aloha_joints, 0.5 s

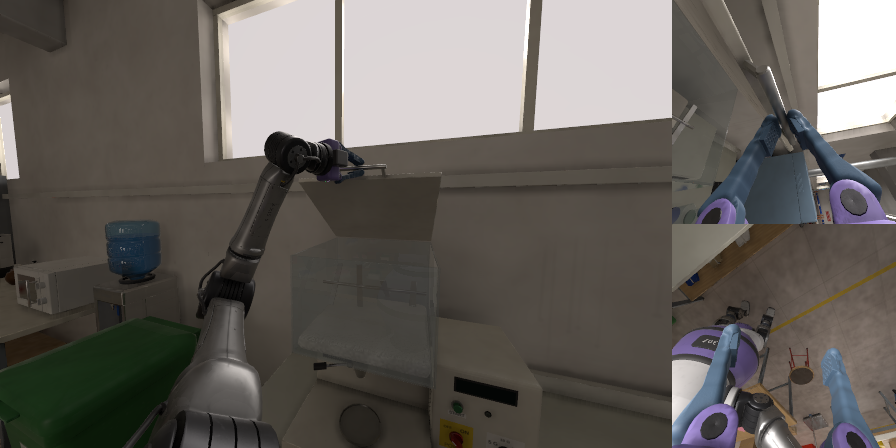R joints 156 38 -125 88 -42 105 -139, 409 -261 1383, 0 0 -100, 0 -100 0, 100. L joints 148 88 -80 104 -116 77 -66, 375 590 1571, 94 35 -1, 0 2 100, 10. Torso joints 315. Camera 78 82 1471, 42 90 -8, 91 -42 0
[2.583, 1.531, -1.392, 1.814, -2.030, 1.342, -1.151, 0.10, 2.731, 0.659, -2.180, 1.540, -0.733, 1.827, -2.433, 1.00, 0.315]

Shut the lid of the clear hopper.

[2.542, 1.749, -1.390, 2.097, -1.889, 1.518, -0.981, 0.00, 2.726, 0.652, -2.179, 1.534, -0.733, 1.826, -2.433, 1.00, 0.315]
